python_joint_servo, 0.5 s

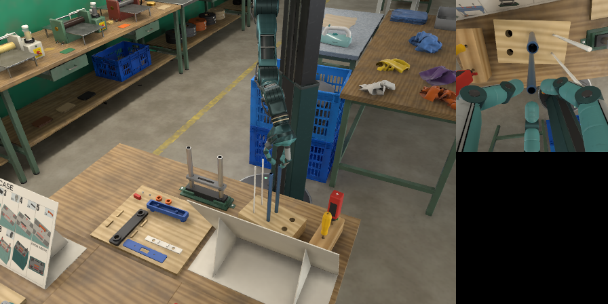R joints -66 46 63 16 -72 156, 300 552 325, 1 0 -100, 0 -100 0, 26, tips 0 -21 152, 19 11 152, -18 11 152. Torso joints 783. Base. Camera 902 1493 1166, -32 -75 -59, -92 40 -2
arm.servo_j([-1.145, 0.799, 1.099, 0.276, -1.255, 2.720])
arm.gripper.move(0.026)
arm.move_thumb(0.000, -0.021, 0.152)
arm.move_index(0.019, 0.011, 0.152)
arm.move_middle(-0.018, 0.011, 0.152)
torso.move(0.783)
base.move(0.000, 0.000, 0.000)

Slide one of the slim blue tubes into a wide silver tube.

arm.servo_j([-1.142, 0.772, 0.892, 0.358, -1.056, 2.563])
arm.gripper.move(0.027)
arm.move_index(0.018, 0.010, 0.152)
arm.move_middle(-0.019, 0.011, 0.152)
